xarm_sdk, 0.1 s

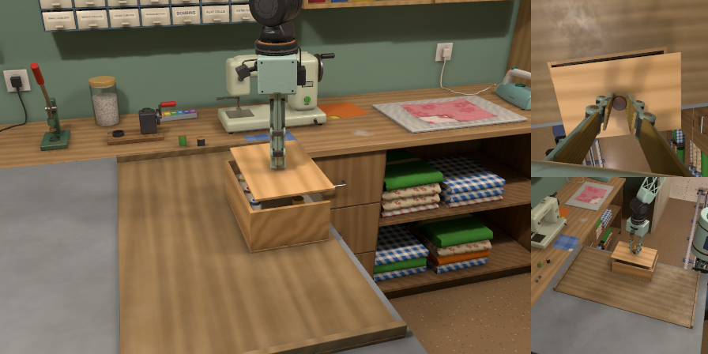R 525 -514 160, -2 -2 -100, -26 -97 2, 28. Camera 826 510 622, -23 -87 -44, -97 26 0
arm.set_servo_cartesian([524.5, -513.7, 160.5, 178.7, 0.9, -15.1])
arm.set_gripper_position(135)

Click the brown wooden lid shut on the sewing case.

arm.set_servo_cartesian([524.7, -513.7, 157.6, 178.7, 1.0, -15.1])
arm.set_gripper_position(1)
